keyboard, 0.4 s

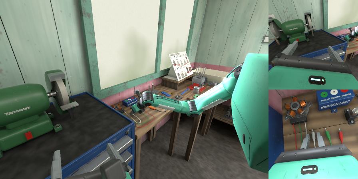R -4 513 757, -42 79 45, 72 -1 69, 26. L -111 256 207, -54 7 84, 81 34 48, 110. Base. Camera 539, 0 40 92, 100 -1 0

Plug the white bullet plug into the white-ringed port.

R> f10
